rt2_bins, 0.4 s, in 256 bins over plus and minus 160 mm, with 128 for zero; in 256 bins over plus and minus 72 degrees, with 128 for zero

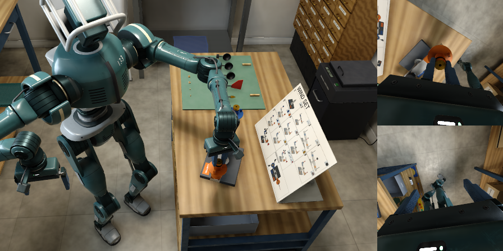R 258 -386 265, 0 -1 -100, -62 -78 1, 110. L 575 90 213, 0 -1 -100, -51 -86 0, 24. Base. Camera 931 -548 1182, -42 53 -74, 76 65 4

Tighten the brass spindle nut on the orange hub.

0 128 128 128 128 128 128 0 128 128 128 129 128 48 255 128 128 128
